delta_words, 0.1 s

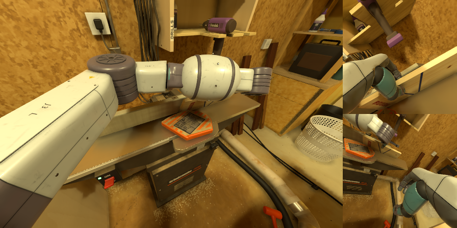R 502 227 111, 1 100 0, 0 0 100, 50, tips 21 23 154, 30 93 155, 6 94 154. L 217 321 550, -18 91 37, 40 41 -82, 17, tips 22 -37 153, 28 -73 154, 7 -75 155. Base. Head 0 40. Camera 1262, 0 64 77, 100 0 0

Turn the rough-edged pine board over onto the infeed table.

R right 0t500500500m500500500 L down 1 tipaway 0 open 1t500500500i500499500m500499500 B500500500 E500500
